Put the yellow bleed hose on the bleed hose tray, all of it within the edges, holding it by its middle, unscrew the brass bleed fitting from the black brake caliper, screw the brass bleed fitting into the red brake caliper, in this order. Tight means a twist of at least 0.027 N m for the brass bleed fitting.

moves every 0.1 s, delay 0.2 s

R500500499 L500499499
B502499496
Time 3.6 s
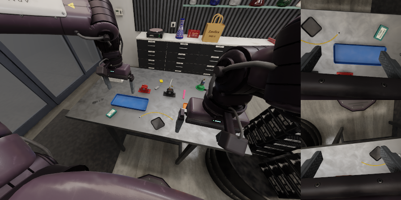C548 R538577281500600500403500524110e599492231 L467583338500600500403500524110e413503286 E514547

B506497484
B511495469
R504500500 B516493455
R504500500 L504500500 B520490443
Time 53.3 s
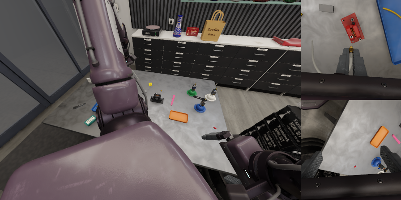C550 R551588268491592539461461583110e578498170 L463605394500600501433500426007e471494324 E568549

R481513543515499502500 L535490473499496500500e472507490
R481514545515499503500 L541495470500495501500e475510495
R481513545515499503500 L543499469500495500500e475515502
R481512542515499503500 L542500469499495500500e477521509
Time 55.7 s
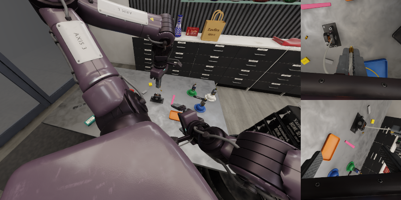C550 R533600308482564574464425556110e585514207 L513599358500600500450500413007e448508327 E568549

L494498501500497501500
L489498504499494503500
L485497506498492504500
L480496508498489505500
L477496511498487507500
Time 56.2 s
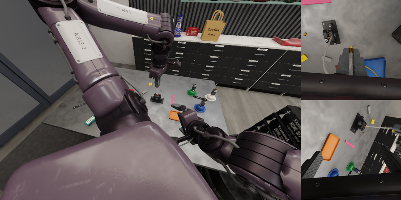C550 R533600308482564574464425556110e585514207 L510598360497600499455497411007e449507326 E568549

L474495512498485508500
L474495512498485508500e514491501
L474495512498485508500e520485499
L474495512499485509500e521487500
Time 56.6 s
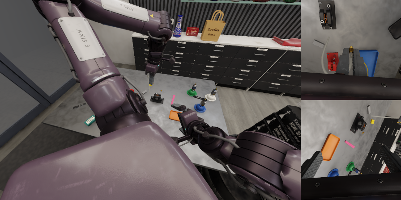C550 R533600308482564574464425556110e585514207 L502597364489599494473491404007e451505326 E568549

L474495512500486509500
L474496512500486509500e519495505
L473496512500486509500e525492503
L474495512501486509500e525494505
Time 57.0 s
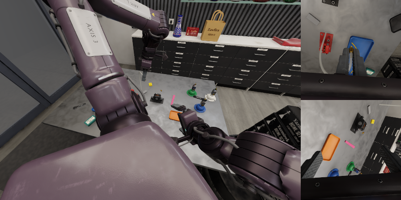C550 R533600308482564574464425556110e585514207 L490595370478597488497487401007e458500326 E568549

L474494512501486510500
L474495512501486510500e523501510
L474497512502486510500e527501509
L473496513503487510500e526503510
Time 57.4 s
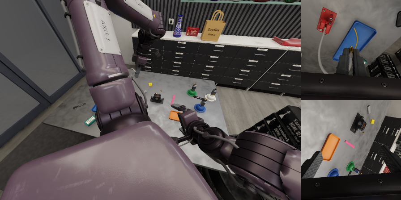C550 R533600308482564574464425556110e585514207 L479594376468593482520489403007e467497328 E568549

L471499513503488510500
L467510513502489509500e517514517
L465522513502492507500e513518519
L467530513501496504500
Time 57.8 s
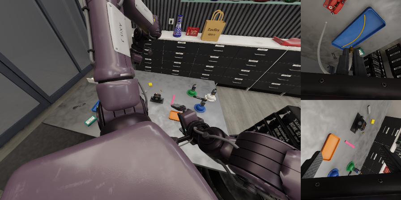C550 R533600308482564574464425556110e585514207 L465593384457587476543497410007e478500334 E568549

L474535511501499501500
L489535510
L504532511
L515528511
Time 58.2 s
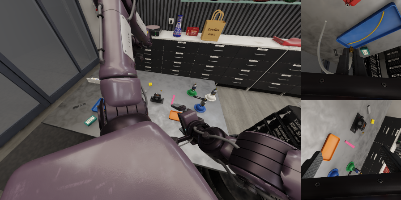C550 R533600308482564574464425556110e585514206 L452607389454585474549500413007e478510341 E568549

L520526510
L517522507
L511517504
L505514501
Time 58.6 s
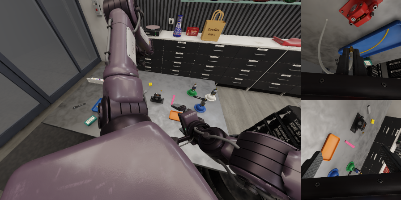C550 R533600308482564574464425556110e585514206 L458619394454585474549500413007e481518347 E568549

L501512499
L500506498
L500501499
hold
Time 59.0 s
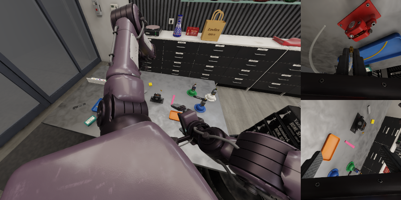C550 R533600308482564574464425556110e585514206 L461626396454585475549500413007e483523349 E568549

hold
L495506495
L491513493
L491514494
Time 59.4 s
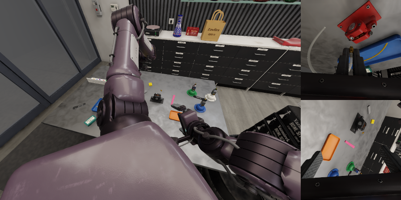C550 R533600308482564574464425556110e585514206 L461627396454585475549500413007e482524350 E568549

L494510495500500499500
L496507496
L498505498
L499505498
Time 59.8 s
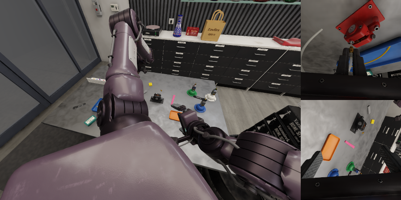C550 R533600308482564574464425556110e585514206 L458633394455585474549500413007e480526350 E568549

L500505498
hold
hold
hold
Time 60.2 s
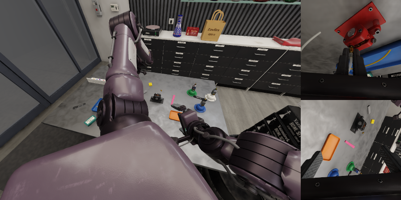C550 R533600308482564574464425556110e585514206 L458635394455585474549500413007e480528351 E568549

L499500499500507500500
L499500499500515500500
L499500500500518500500
L499500500500518500500
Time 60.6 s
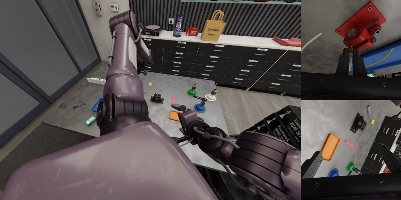C550 R533600308482564574464425556110e585514206 L458635394453585478542500409007e480527351 E568549

L499500500500518500500
L499500500500519500500
L499500500500519500500
L500500500500518500500
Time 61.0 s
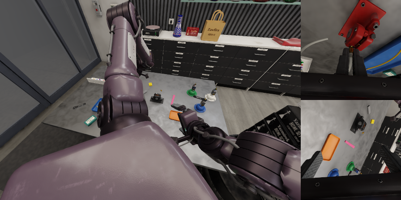C550 R533600308482564574464425556110e585514207 L458635395448585492515500401007e480522349 E568549

L500500500500518500500
L500500500500518499500
L500500500500518499500
L500500499500518500500
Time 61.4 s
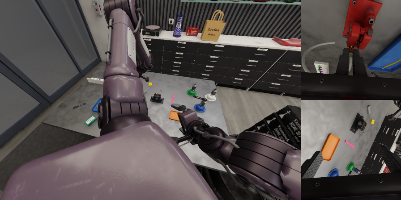C550 R533600308482564574464425556110e585514207 L458635396448585507487500401007e481517346 E568549

L500500499500518500500
L500500499500518500500
L500500499500518500500
L500500499500518500500
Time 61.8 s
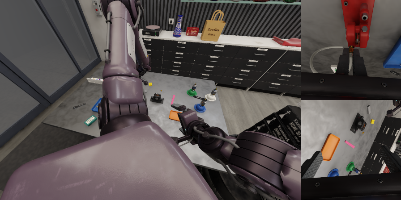C550 R533600308482564574464425556110e585514207 L458635396453585522457500410007e481511343 E568549

L500500499499518500500
L500500499499518500500
L500500499500518500500
L501500499500518500500
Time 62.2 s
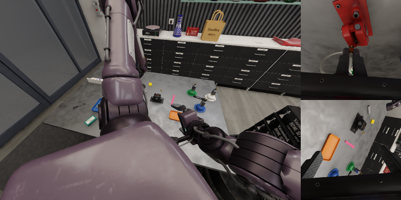C550 R533600308482564574464425556110e585514207 L458635397459585533437500423007e481508341 E568549

L501500499500518500500
L501500499499518500500
L501499499499518500500
L501499499500518500500
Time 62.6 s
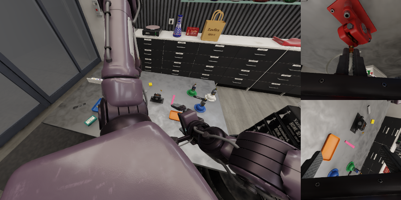C550 R533600308482564574464425556110e585514207 L459635398471585544416500446007e481505338 E568549

L501498499500518500500
L500498499500518500500e506501502
L500497499500516500500e531507507
L500497499500515500500e555518511
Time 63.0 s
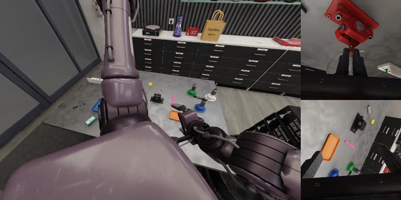C550 R533600308482564574464425556110e586514206 L459635398483585550405500468007e481505337 E568549

L501497498500511500500e547520510
hold
hold
hold
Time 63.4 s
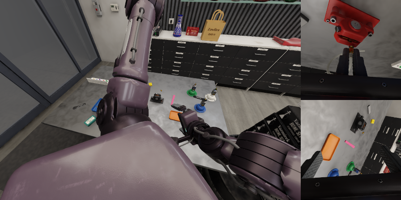C550 R533601308482564574464425556110e585514206 L459636397493585552401500487007e498511341 E568549

L499497498500500500510
hold
hold
hold
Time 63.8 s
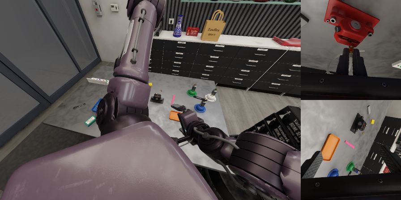C550 R533601308482564574464425556110e586514206 L460636397493585552401499487007e499511341 E568549

hold
hold
hold
L500498493498497499500
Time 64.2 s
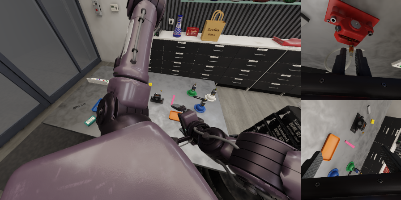C550 R533601308482564574464425556110e585514207 L460635398493585552401500487017e498511341 E568549

L500496482495491498500
L500494474493486498500
L501493471491483498500e502484485
L501495478492476499500e487481486
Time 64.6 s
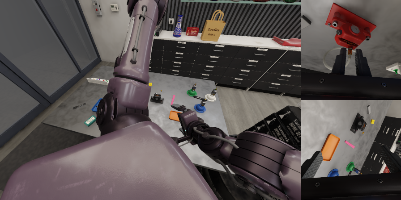C550 R533601308482564574464425556110e585514206 L460634392490588546402501478017e500509339 E568549

L499498490495467501500e478486492
L498499498497459502500e467494500
L498500501498455503500e456505508
L498499501498453504500e454517516
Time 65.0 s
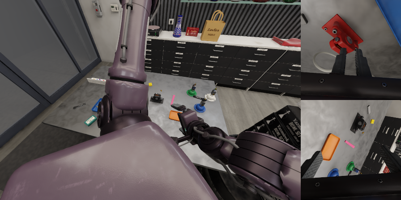C550 R533600309482564574464425556110e585514207 L460633386472592527426497433017e491501334 E568549

L499499499498452504500e471526521
L499499498498452505500
L499499499499453506500
L499499499499453506500
